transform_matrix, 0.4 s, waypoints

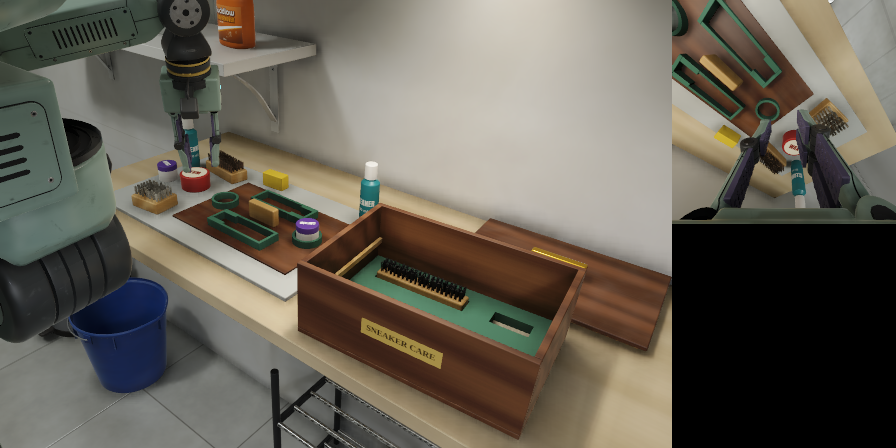R 590 244 116, 14 14 -98, -74 67 -1, 32. Base. Camera 72 -437 462, 69 53 -49, 62 -79 3
matrix: -0.656 -0.742 0.136 0.590 -0.729 0.670 0.141 0.244 -0.196 -0.007 -0.981 0.116; gripper: 0.032
base: 0.000 0.000 0.000

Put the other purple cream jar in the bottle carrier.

matrix: -0.767 -0.612 0.191 0.609 -0.594 0.791 0.147 0.387 -0.241 0.000 -0.971 0.095
